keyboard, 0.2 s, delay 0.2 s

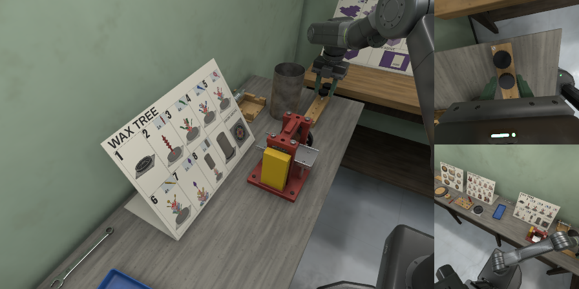R 372 568 858, 0 100 0, 80 0 -61, 44. Camera 626, -3 69 72, 100 5 0

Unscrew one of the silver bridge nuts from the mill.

> a3 r19 s6 e5 x23
